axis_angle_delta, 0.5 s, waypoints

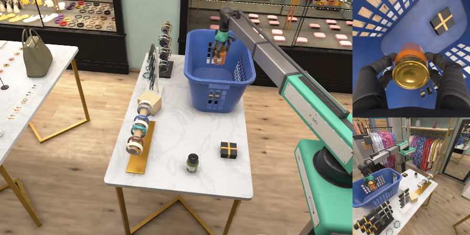R 416 -910 238, 0 0 -100, 60 80 0, 56, tips 18 -37 146, 18 35 146, -18 35 147, -18 -35 146. Camera 560 616 1135, 5 -72 -69, -99 -10 3

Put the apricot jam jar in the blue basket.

position: 0.0 0.0 -10.8; gripper: 4.1; thumb: -0.1 1.6 -0.4; index: 0.1 -2.4 -0.7; middle: 0.1 -2.4 -0.6; ring: 0.1 2.4 -0.6
